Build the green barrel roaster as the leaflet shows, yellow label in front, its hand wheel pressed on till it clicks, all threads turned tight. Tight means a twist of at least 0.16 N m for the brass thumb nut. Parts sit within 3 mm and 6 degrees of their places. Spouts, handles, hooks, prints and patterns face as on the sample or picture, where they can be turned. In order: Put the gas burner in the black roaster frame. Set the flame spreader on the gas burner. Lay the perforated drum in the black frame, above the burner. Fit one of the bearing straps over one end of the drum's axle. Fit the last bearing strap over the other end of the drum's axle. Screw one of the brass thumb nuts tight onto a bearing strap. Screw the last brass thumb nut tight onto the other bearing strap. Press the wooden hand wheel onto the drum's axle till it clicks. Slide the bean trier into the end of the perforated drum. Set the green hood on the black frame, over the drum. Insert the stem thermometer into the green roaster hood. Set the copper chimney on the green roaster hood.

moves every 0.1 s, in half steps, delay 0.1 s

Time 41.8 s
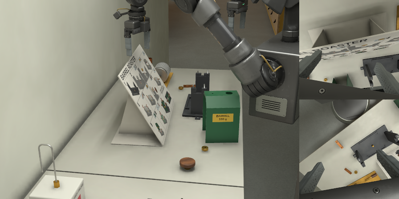C522 R595610700500600500444500417110e650544739 L489618654500600500556500583110e537557613

hold
L512500492
L529500480e511484452
L549498465e524472429
L565498455e527472414
L564498457
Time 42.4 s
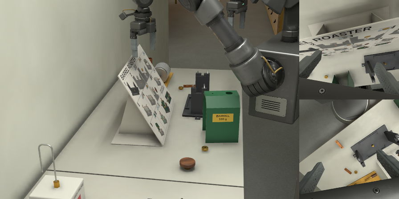C522 R594610700500600500444500417110e650544739 L496618648500600500556500583110e539554603

L548498470
L526500485
L509502495
hold
hold
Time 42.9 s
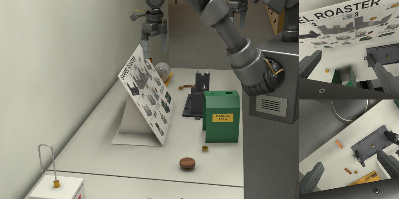C522 R594610700500600500444500417110e650544739 L505618643500600500556500583110e542552590

hold
hold
R500498500 L499498502
R500492500e500492500 L499492502e502490501
R500480500e500480500 L500480500e501478498
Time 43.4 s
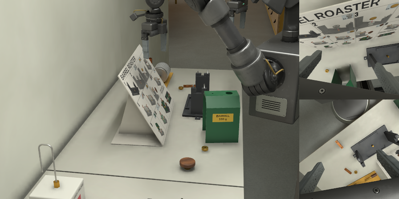C522 R595610700500600500444500417110e650543739 L505618643500600500556500583110e542552590

R500466500e499466502 L501466498e500466497
R503456500e501458498 L503456500e500458500
R503448500e505454494 L502446501e505452504
R500448500e505454494 L500448500e505454504
R500456500e500458497 L500456500e503458500
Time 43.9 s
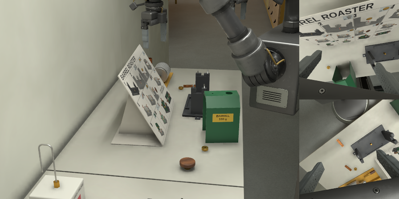C522 R595599700500600500444500417110e651534738 L505606643500600500556500583110e543542590

R500460500e499460502 L500460500e500460500
R499462502e499460502 L500460500e500460500
R499458502e500458500 L499460502e500458500
R500458500e500458500 L500458500e500460500
R501460498e500460500 L500458500e498460499
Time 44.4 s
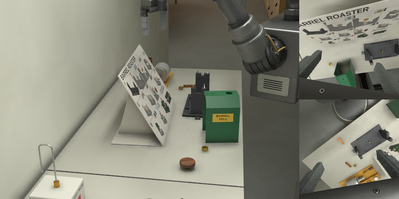C522 R595587700500600500444500417110e651523738 L505595643500600500556500583110e543531591

R501460498e500460500 L500460500e501460498
R500460500e499460502 L500462500e500460497
R500460500e499460502 L500460500e498460499
R500466500e496462505 L500464500e495462496
R500476500e494468508 L500476500e492468494
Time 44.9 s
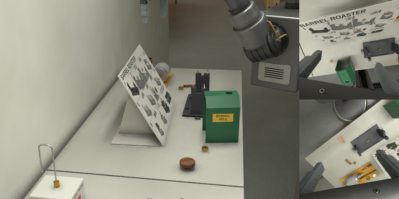C522 R595576700500600500444500417110e651511738 L505584642500600500556500583110e543519591

L500490500
R500498500
hold
hold
hold
hold
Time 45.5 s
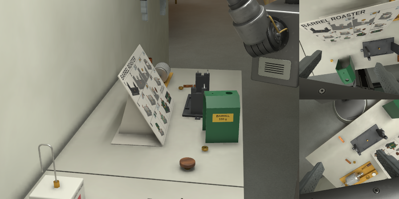C522 R594574700500600500444500417110e650507739 L505582643500600500556500583110e542515590

B501500507
B502500519
B504500535
L498500496 B505500548
L498500493 B506500558
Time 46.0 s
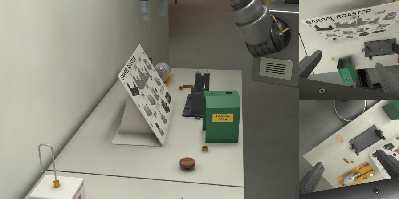C522 R591574698500600500449500414110e644507739 L505582636500600500551500586110e545515585

B508500566
R500498497 L501500496 B508501570
B508501572
B508501570
B508500564
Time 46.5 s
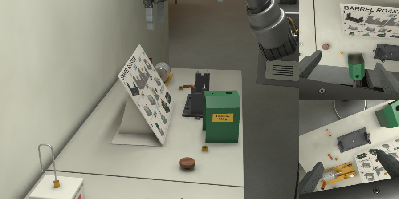C522 R574574684500600500472500404110e616507737 L507582601500600500528500596110e558515562

B506500556
B505500546
L502498504 B504500535
B502500520
hold
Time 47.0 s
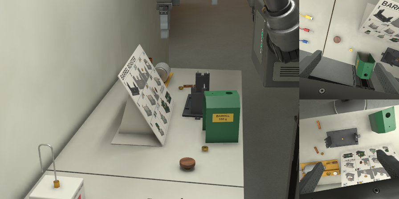C522 R564574669500600500492500400110e593507730 L515582575500600500508500600110e573515547

R502500504 L501498506
hold
hold
hold
hold
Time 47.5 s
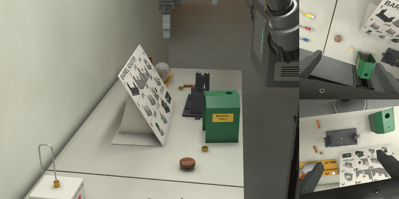C522 R564574670500600500493500400110e593507730 L515582575500600500507500600110e573515548

R487512515502524501460
R475526534500550503460
R463538548499566504460
R456544560501578506468
R451550563499588507500
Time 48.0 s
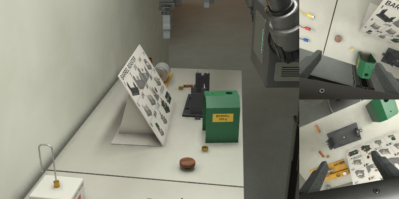C522 R558580677498600501454500411076e587512738 L515582575500600500507500600110e573515548

R451552563498594509500e473530545
R449552565496598507500e476532545
R449552565496598507500e481532542
R451552566495596509500e492524535
R450552567494598511500e491524536
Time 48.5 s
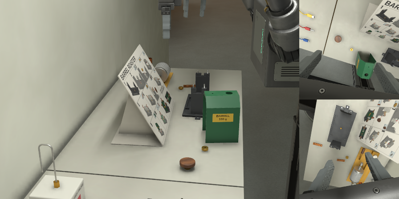C522 R544595695493600503402493481065e581520749 L515582575500600500507500600110e573515548

R449550565494596511500e482532537
R448552566491596511500e478540539
R448552566491596511500e481542539
R448552566490596510500e479544538
R449552565488596511500e481546536
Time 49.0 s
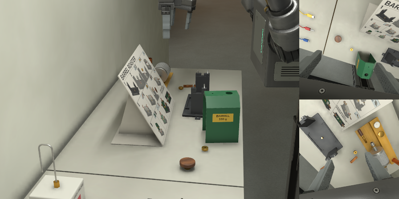C522 R531608711487599504421487560065e577529758 L515582575500600500507500600110e573515548

R449552565487596513500e484546536
R449550565487594513500e485546534
R449550565487594513500e485548531
R447552565484596513500e486550530
R447552565483596514500e487550528
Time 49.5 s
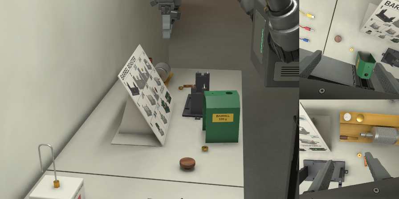C522 R518622729482598506499494600065e572542768 L515582575500600500507500600110e573515548

R448552566483596514500e488548527
R448552566481596513500e488550524
R447550565480594515500
R447550565479594516500
R448550563479592516500
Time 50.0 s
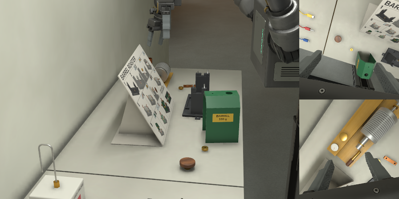C522 R502639750476597508583516553065e568559776 L515582575500600500507500600110e573516548

R447552565476592517500
R447552565476592517500
R447550565473594517500
R447550565473592517500
R447550565472592518500
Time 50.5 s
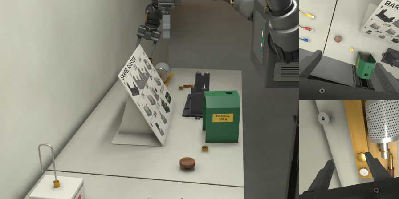C522 R488653768471595510588531465065e564574778 L515582575500600500507500600110e573516548

R446550562472590518500e478548492
R445550564470592517500
R445550564469592519500
R448548561469586519500
R451544556472578518500
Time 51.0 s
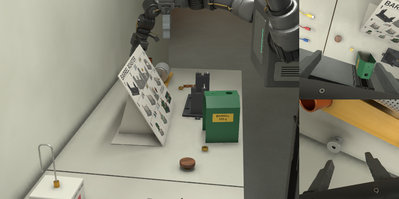C522 R474668786466593512524521405065e557590774 L515582575500600500507500600110e573515548

R459538547474568515500
R464532538479558513500
R469524529483544512500e455542435
R480512515489526507500e471524450
Re488506483
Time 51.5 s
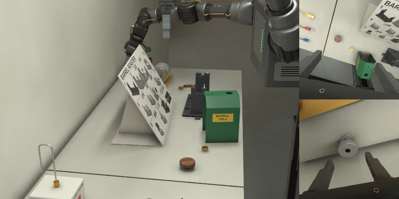C522 R466677797462592513471501404065e547601762 L515582575500600500507500600110e573515548

hold
hold
R502518501
R501540498502498501500
R500548497
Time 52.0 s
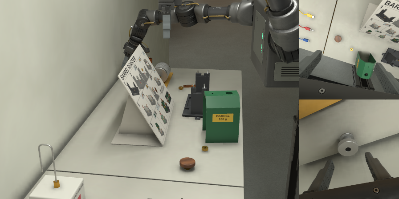C522 R465678798462591513468500405065e546602759 L515582575500600500507500600110e573515548

R498538499
R501524498
R502510501
R500502500
hold
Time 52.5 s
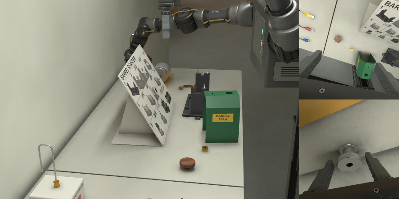C522 R465687797461591513468500405065e545609756 L515582575500600500507500600110e573515548

hold
R500500500500500500460
R500498500500500500460
R502498501500500500460
R500498500500500500460
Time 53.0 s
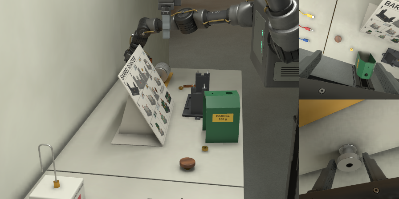C522 R465687797461591513468500405045e545609756 L515582575500600500507500600110e573515548

R500500500500500500460
R500500500500500500490
R502500501500500500490
R500500500500500500490
hold
hold
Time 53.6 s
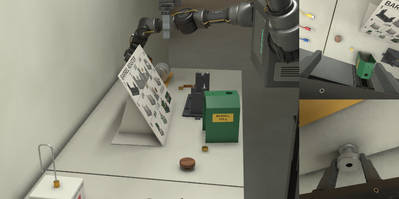C522 R465687797461591513468500405044e545610756 L515582575500600500507500600110e573515548

hold
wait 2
R500472500
R504448495
R518444476503494497500
R531452453505484494500
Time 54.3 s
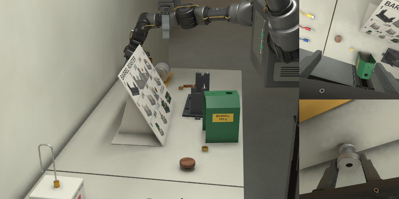C522 R466680795462592514470502405044e549602765 L515582575500600500507500600110e573515548

R537454442506480492500
R551464423506474489500
R561474400509466486500
R568478393511462483500
R570478389510458482500
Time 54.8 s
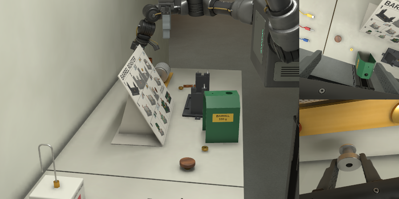C522 R479671776467593512494511401044e560594777 L515582575500600500507500600110e573515548

R573480389509450479500
R576482392511442478500e490452487
R579482394510434475500e485430477
R584482395510426472500e480422465
R589484398510414469500e478432461
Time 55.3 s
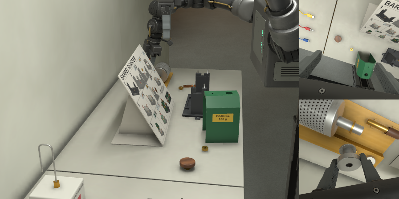C522 R499665747479597508548517414044e560583776 L515582575500600500507500600110e573515548

R590484403505406468500e477442458
R589484408501402467500e479446457
R586486415497402469500e479458457
R582486420493400471500e481472461
R580486421487400471500e479480462
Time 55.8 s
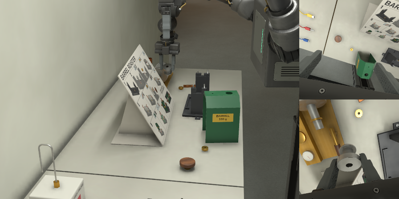C522 R522660722501600502599499485044e555567766 L515582575500600500507500600110e573515548

R580486421483402473500e479486462
R580486421479402475500e479488462
R582486422473404476500e479494462
R580488421471404476500e475502461
R578510424467406478500e468530463
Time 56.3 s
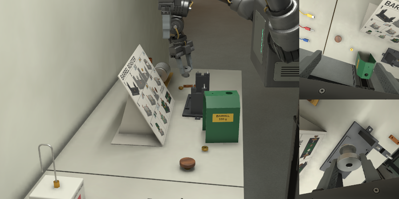C522 R543656701524597496569486571044e550563757 L515582575500600500507500600110e573515548

R573538430465414479500e462550461
R551570451473442486500
R529594472484470492500
R510586490493490496500
R504564498
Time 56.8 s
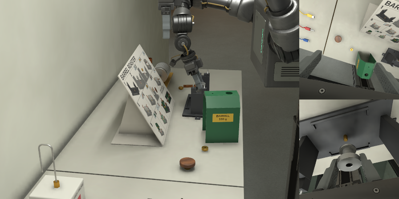C522 R557674688540591492519500598044e540581747 L515582575500600500507500600110e573515548

R500532500
hold
hold
hold
R500500500
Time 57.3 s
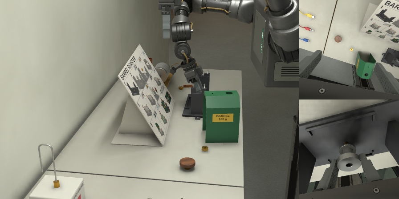C522 R557678687539592492519500598044e539584747 L515582575500600500507500600110e573515548

hold
R500500500500498500500
R501504498
R501506498
R500506500
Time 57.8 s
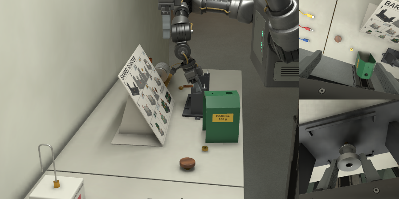C522 R557679687540592492518500598044e539585746 L515582575500600500507500600110e573515548

R500506500
R500506500
R500504500
hold
hold
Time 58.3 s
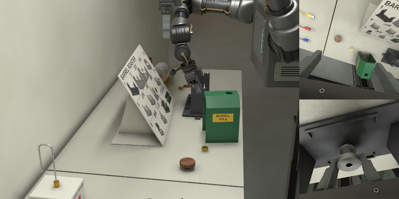C522 R557680687540591492518500598044e539586746 L515582575500600500507500600110e573515548

hold
R500510500
R502520501
R500520500
R500516500
hold
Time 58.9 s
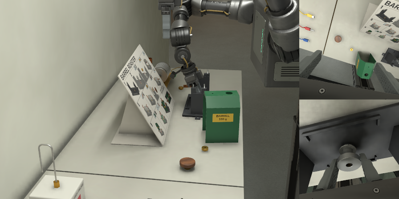C522 R557684687540591492518500598044e538589745 L515582575500600500507500600110e573515548

hold
R500502500500500500511
hold
hold
R500500500
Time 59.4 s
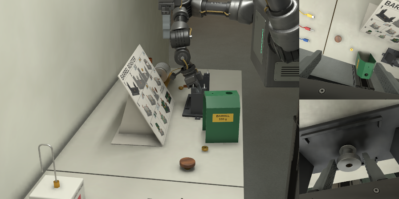C522 R557685687540591492518500598055e538590745 L515582575500600500507500600110e573515548

R500494500
R500474500
R496452505500502500500e508456506
R478432521506514502500
R456422541513526506497
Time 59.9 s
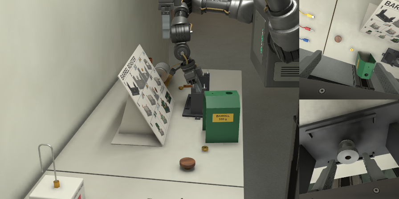C522 R556678688539592492520500598055e539585746 L515582575500600500507500600110e573515548

R433428559516538508500
R417440572518546510500
R412446578520548511500
R412446578520550511500
R411444577518550512500e526456516
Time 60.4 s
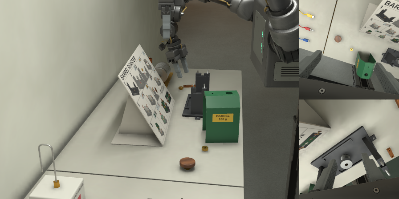C522 R533658708527596494562488578052e549567758 L515582575500600500507500600110e573515548

R411444577518552512500e523448503
R411446577515552513500e518450494
R410446578514550514500e512462492
R407444582511552515500e506474489
R408446580511554515500e498482483
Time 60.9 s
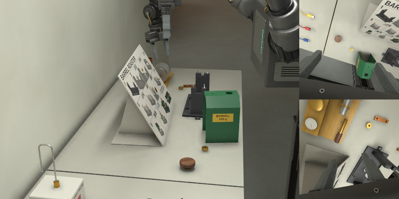C522 R508642730513599497592489537052e554556758 L515582575500600500507500600110e573515548

R407454582510554516500e488492477
R410474578509552515500e479508472
R428530562505542512500
R450586542504528508500
R474620522503514505500
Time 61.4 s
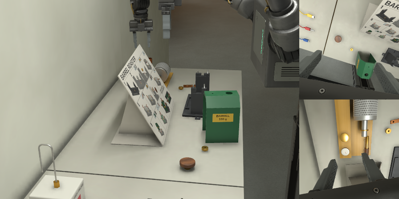C522 R488644748501600499600499495052e548563754 L515582575500600500507500600110e573515548

R491630508
R500628500
R501614496
R500588497
R500560500
